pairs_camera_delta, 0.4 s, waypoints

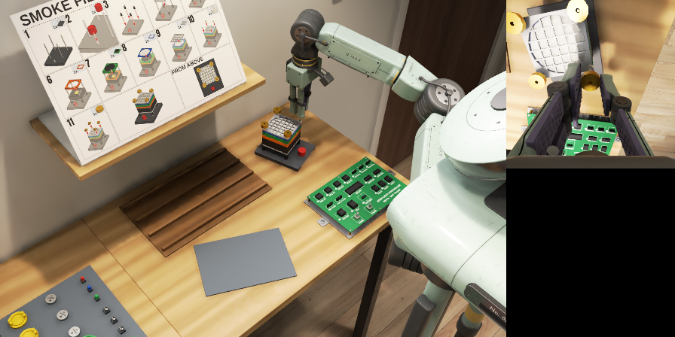R 130 -168 1582, -1 70 71, 65 -54 54, 20. Base. Camera 1164, 1 -70 -71

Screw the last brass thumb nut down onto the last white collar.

position x=+0 y=+15 z=+13 grip=-7
